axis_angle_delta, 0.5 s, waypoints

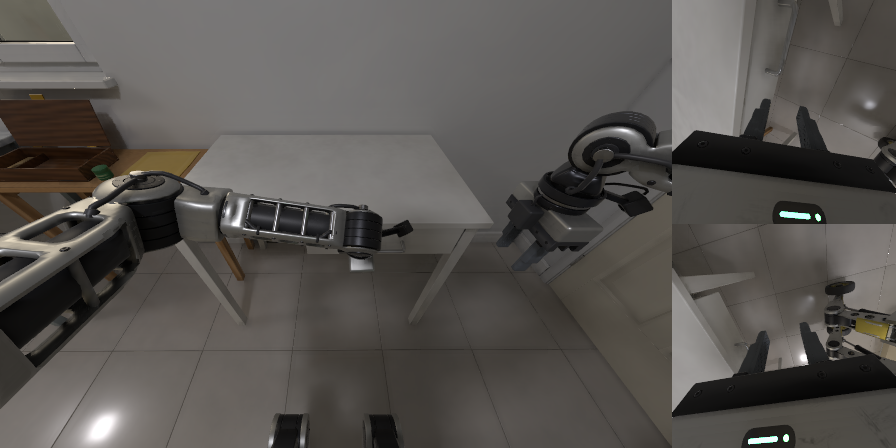R 377 -325 263, 0 0 -100, -100 0 0, 44. L 462 -56 164, 52 -9 -85, -86 -4 -51, 38. Base. Head 0 45. Camera 121 0 592, 71 0 -71, 0 -100 0

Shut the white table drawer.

right position: 0.0 0.0 0.0
left position: -3.1 4.2 4.8; rotation: 0.32 0.86 0.39 10.6; gripper: 4.1
base: 0.0 0.0 0.0
head: 0.1 -0.1
